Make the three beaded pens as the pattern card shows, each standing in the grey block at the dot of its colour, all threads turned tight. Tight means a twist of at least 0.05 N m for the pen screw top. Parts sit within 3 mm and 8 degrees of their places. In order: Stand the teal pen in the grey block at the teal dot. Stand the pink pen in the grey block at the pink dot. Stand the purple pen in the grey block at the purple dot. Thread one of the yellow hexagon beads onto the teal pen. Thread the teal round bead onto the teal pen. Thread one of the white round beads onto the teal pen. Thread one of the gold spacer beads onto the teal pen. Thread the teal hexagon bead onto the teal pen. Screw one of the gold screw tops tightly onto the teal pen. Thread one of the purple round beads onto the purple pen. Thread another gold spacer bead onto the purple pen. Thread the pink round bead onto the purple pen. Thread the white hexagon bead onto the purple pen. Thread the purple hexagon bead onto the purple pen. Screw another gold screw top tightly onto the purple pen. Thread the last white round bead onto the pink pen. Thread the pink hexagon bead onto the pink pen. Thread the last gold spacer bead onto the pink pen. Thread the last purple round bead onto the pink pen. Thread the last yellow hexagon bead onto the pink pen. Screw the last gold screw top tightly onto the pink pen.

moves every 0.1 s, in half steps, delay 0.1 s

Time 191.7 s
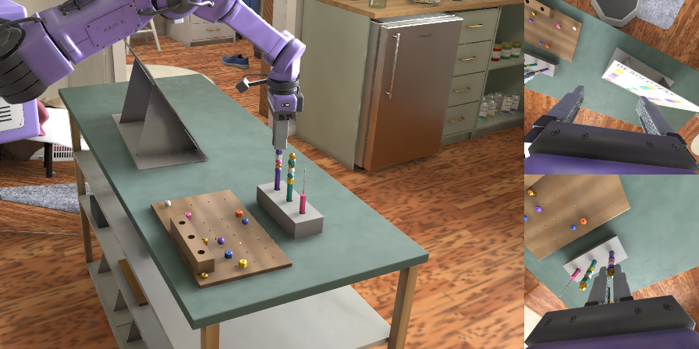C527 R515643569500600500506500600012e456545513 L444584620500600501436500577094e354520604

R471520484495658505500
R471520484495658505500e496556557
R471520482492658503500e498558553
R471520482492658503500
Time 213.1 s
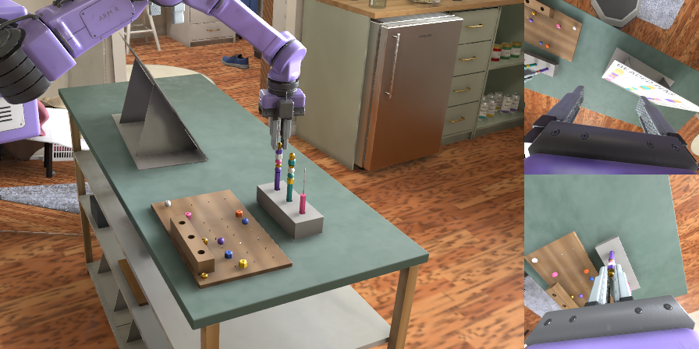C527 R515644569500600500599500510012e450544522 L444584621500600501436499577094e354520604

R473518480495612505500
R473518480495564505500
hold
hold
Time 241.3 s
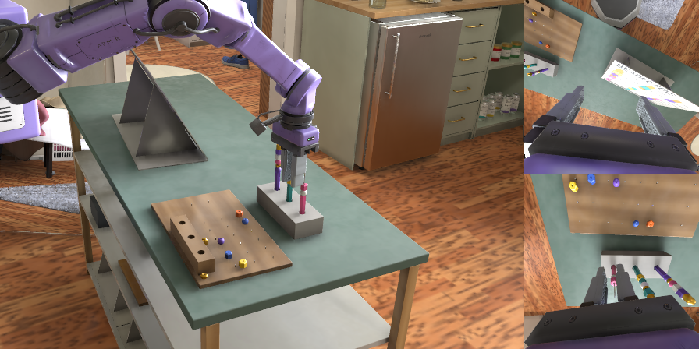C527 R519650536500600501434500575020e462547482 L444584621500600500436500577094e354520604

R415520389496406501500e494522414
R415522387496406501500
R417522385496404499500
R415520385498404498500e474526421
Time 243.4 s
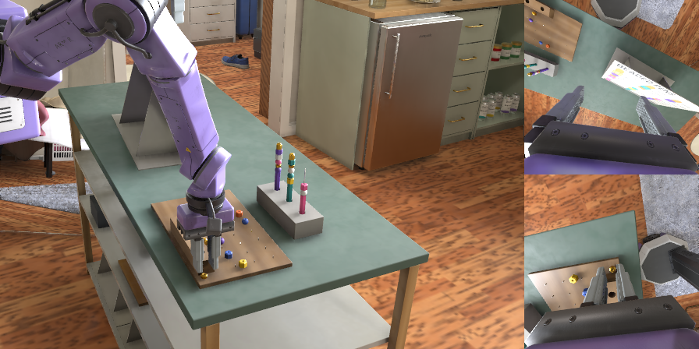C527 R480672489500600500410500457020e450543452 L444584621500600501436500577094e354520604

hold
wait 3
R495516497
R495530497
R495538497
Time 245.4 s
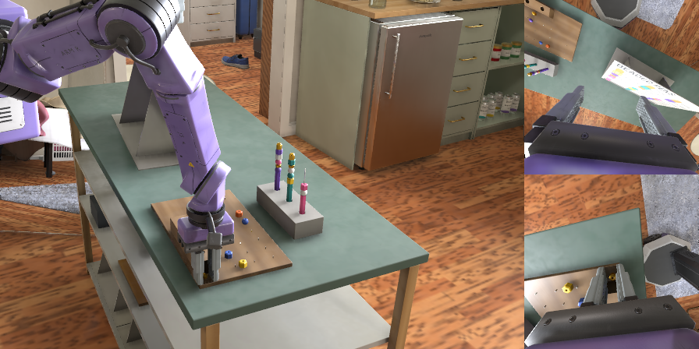C527 R480679489500600500410500457020e454548453 L444584621500600501436500577094e354520604

hold
hold
hold
R495498495498500500496
R495492495
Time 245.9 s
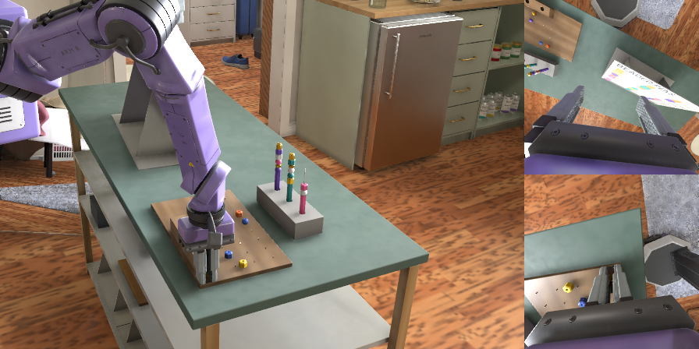C527 R480679489500600500410500457012e454548453 L444584621500600501436500577094e354520604

R497478496500502500500
R504456499500506498500
R518438512500520498500e497486505
R540428537498540498500
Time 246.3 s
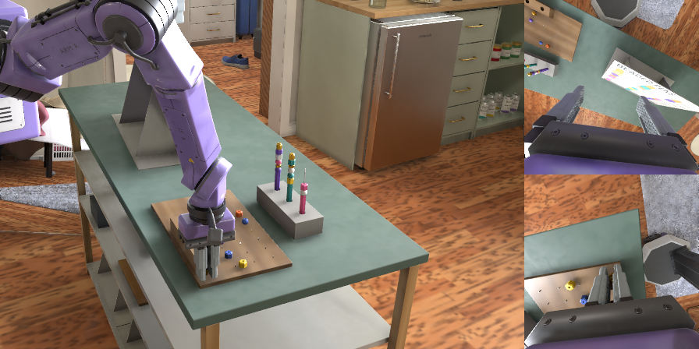C527 R481675489500600500409500459012e452544453 L444584620500600501436499577094e354520604

R555428563498560500500
R570430579500574500500
R573432586500580500500e537506575
R574432590502580500500e539506585
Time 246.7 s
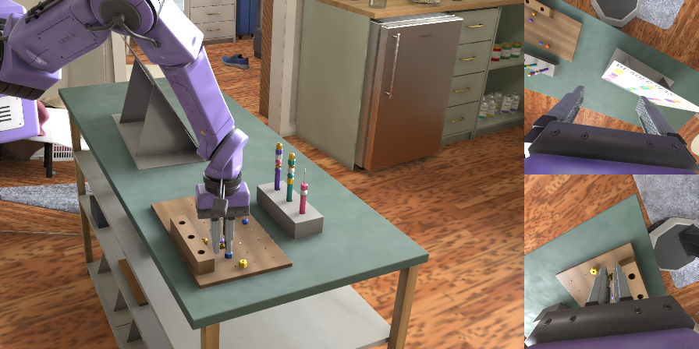C527 R489664497500600499401500485012e452540456 L444584620500600501436499577094e354520604

R574432590502580498500e540508597
R574432590502580498500e540508607
R574434590500580498500e537512616
R572434591500580500500e535518620
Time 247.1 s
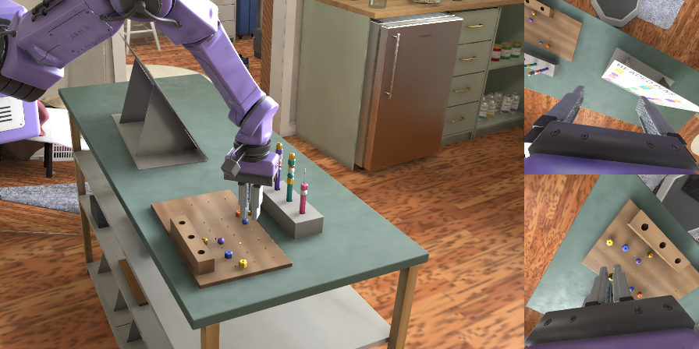C527 R501654512500600500405500530012e454537466 L444584621500600501436500577094e354520604

R574434590500580500500e534528624
R574436592502580498500
R573446588502574498500
R565462584502564498500
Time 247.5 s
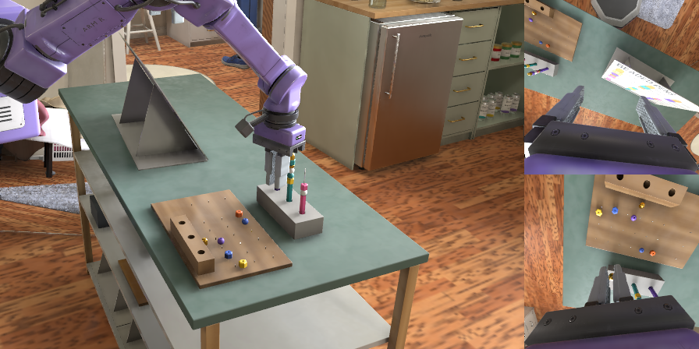C527 R514644526499600499427500568012e456536480 L444584621500600501436500577094e354520604

R548482570500548500500
R531496550498530500500
R516502530498518500500
hold
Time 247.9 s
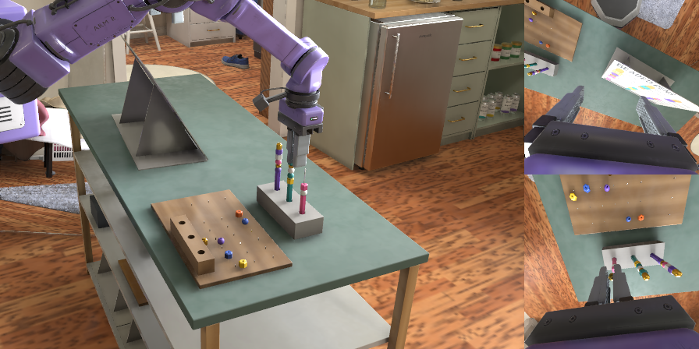C527 R524639539499600499451500587012e459540493 L444584621500600501436500577094e354520604

hold
hold
R485506492
hold
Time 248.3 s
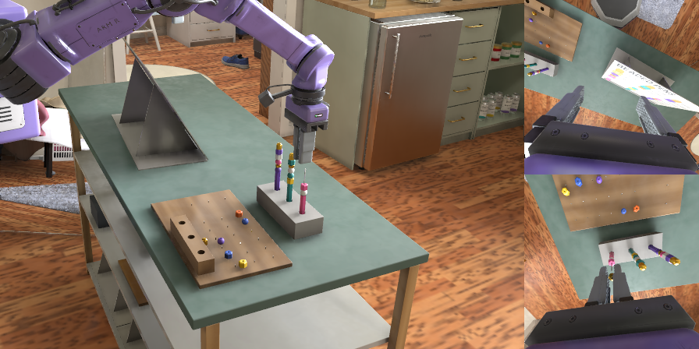C527 R526638542500600500455500589012e459542496 L444584621500600501436500577094e354520604

hold
hold
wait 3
R482516490
R482526490
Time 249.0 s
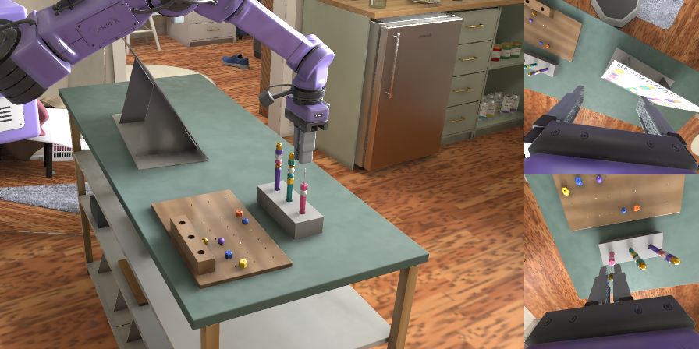C527 R527639542500600500455500589012e459542496 L444584621500600501436500577094e354520604

R482532488
R484532490
R485528492
R485528492
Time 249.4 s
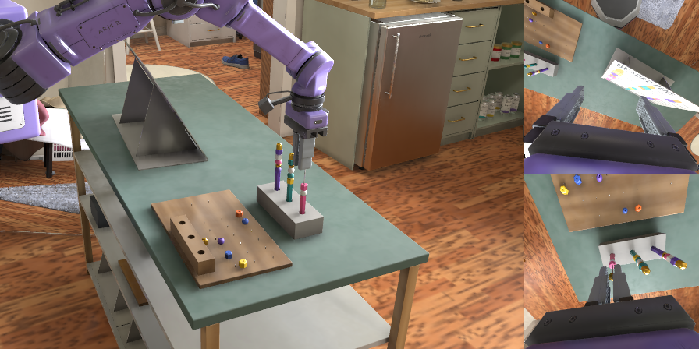C527 R526642541500600500454500589012e460543496 L444584621500600501436500577094e354520604

R483530494
R483536494
R483542494
R483546494
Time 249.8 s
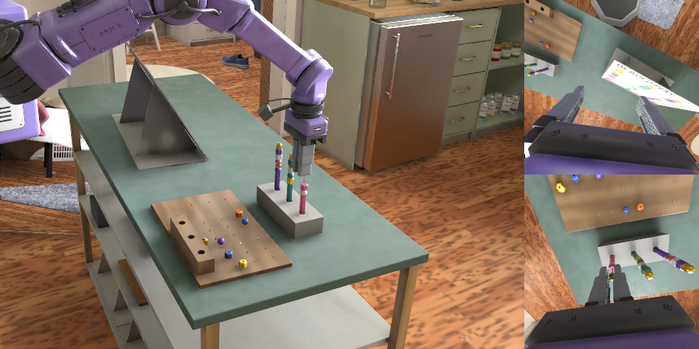C527 R526646541500600500455500589012e461545497 L444584621500600501436500577094e354520604

R483542494
R485532494
R483522492
hold
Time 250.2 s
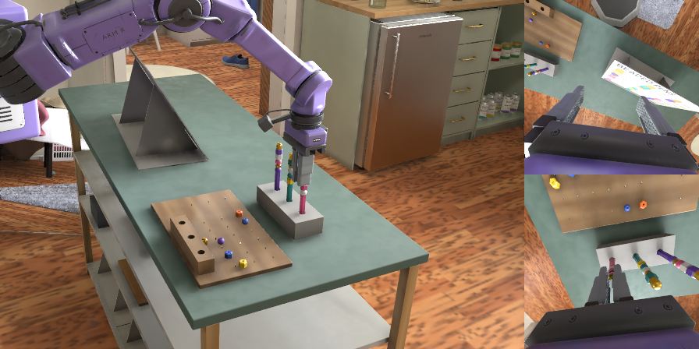C527 R527652541500600500454500589012e462548499 L444584621500600501436500577094e354520604

hold
hold
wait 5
R479508493498498502510
hold
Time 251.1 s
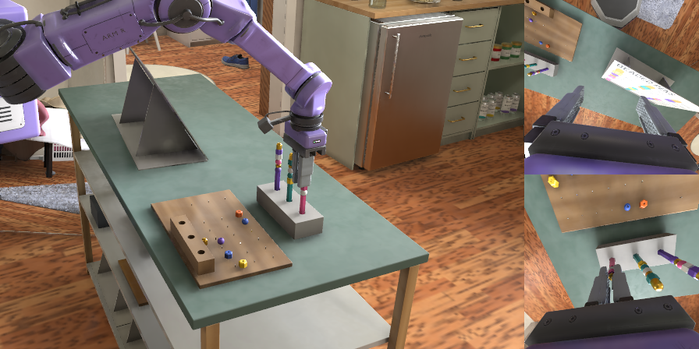C527 R527652541500600500454500589020e462549499 L444584621500600501436500577094e354520604

hold
hold
R481500493
R483490492
R474476486498500502500
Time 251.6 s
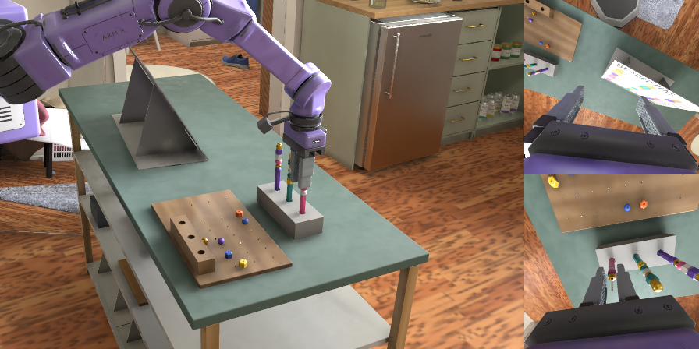C527 R526652542500600500454500589022e462548499 L444584621500600501436500577094e354520604

R458464476500502500500
R430476462
R404502449e490478487
R389534441e495488493
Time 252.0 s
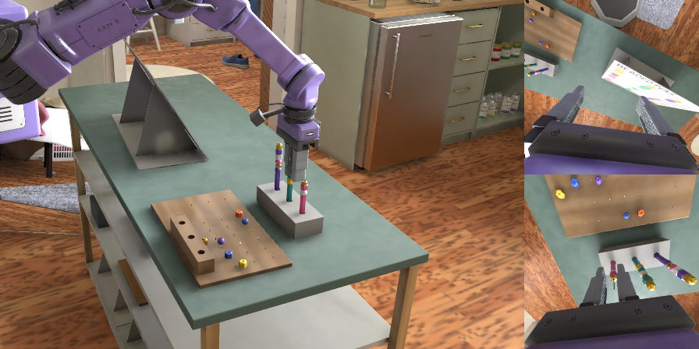C527 R521648539501600500455500589022e459542496 L444584621500600500436499577094e354520604

R387556442498502500500e500500502
R391568443
R389574445500502500500
R395574446500502500500
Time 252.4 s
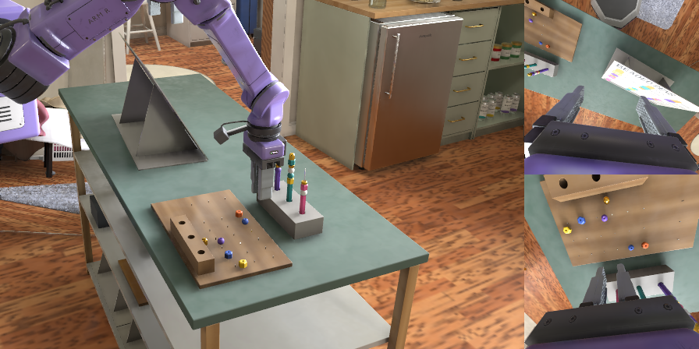C527 R503656530500600500456500590022e456535491 L444584620500600501436499577094e354520604

R402572451
R421566459
R441554468
R463538479
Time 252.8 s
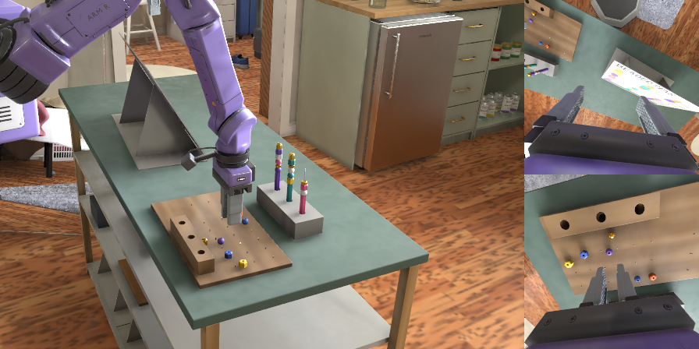C527 R489667523500600500457500590022e455535494 L444584621500600501436499577094e354520604

R480522489
hold
hold
hold
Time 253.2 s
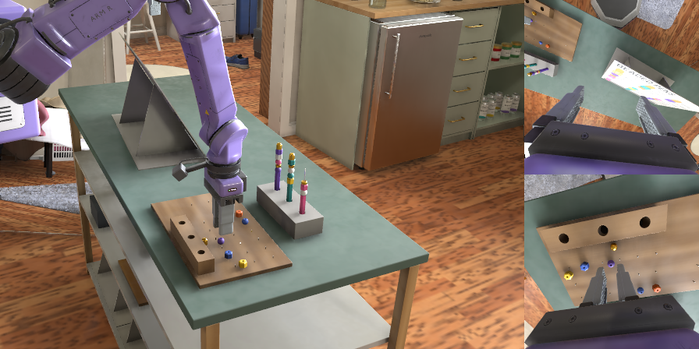C527 R486671522500600500457500590022e456537497 L444584621500600501436500577094e354520604

hold
R497516496
R497532496
R495540497
R498536498
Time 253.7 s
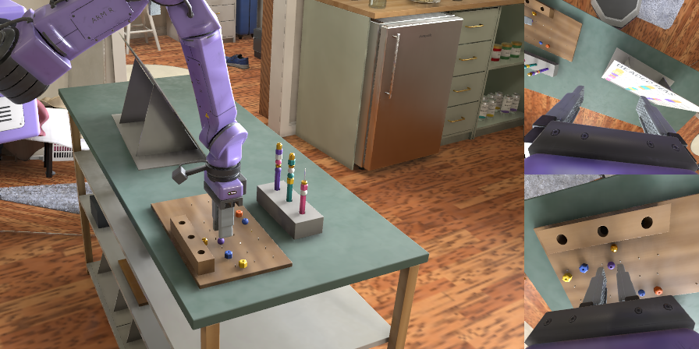C527 R486674521500600500457500590022e457538497 L444584621500600501436500577094e354520604

R496526499
R498516498
hold
hold
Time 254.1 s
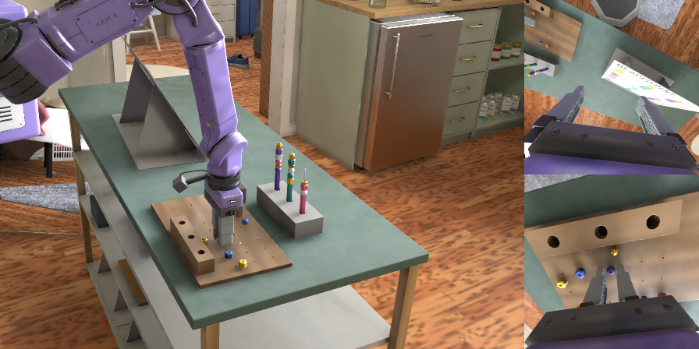C527 R486678522500600500457500590022e459542499 L444584621500600501436500577094e354520604

hold
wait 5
R496502499500500500487
hold
hold
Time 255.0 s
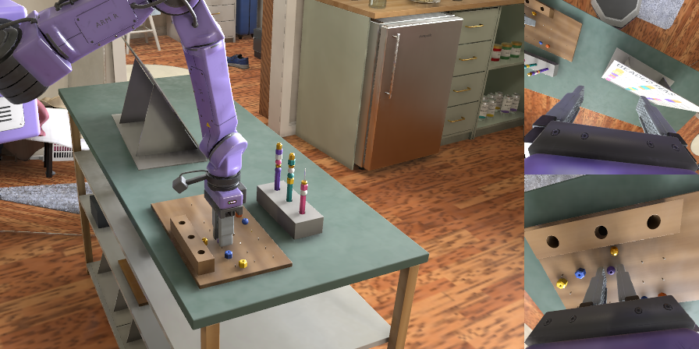C527 R486678522500600500457500590014e459542499 L444584621500600501436500577094e354520604

hold
R497500496
R497496496
R497486496
R502464500
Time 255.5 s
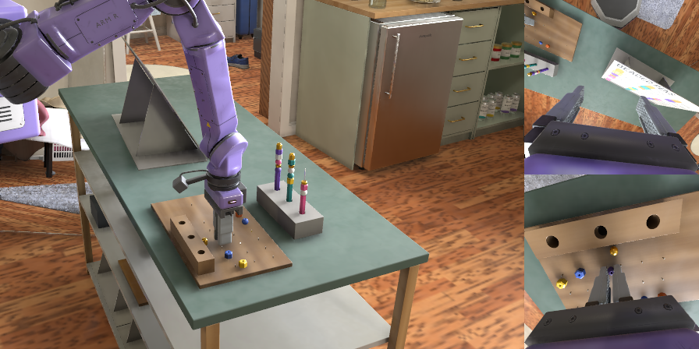C527 R486678522500600500457500590011e459542499 L444584621500600501436500577094e354520604

R511440505
R535422517
R561412530
R582406539500498500500
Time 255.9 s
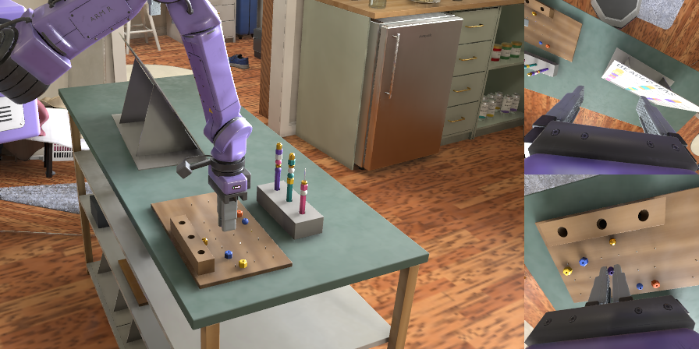C527 R489668523500600500457500590011e456537496 L444584621500600501436500577094e354520604

R593406543e515522492
R595406543498498500500e521532505
R595406545
R595406545498498498500
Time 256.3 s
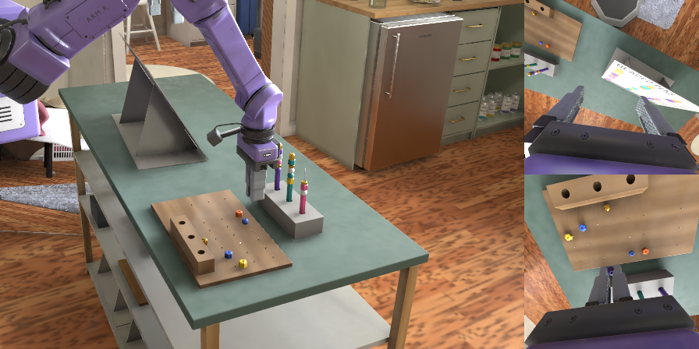C527 R504653530500600500456500590011e455534491 L444584621500600501436500577094e354520604

R597410545500498498500
R591432543500498500500
R579460541498498502500
R557486532498498502500
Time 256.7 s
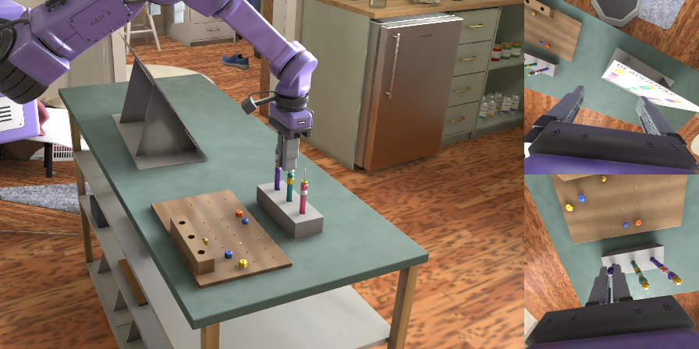C527 R520640538499600500455500589011e456536492 L444584621500600501436500577094e354520604

R535500521498498502500
R516504510
hold
hold
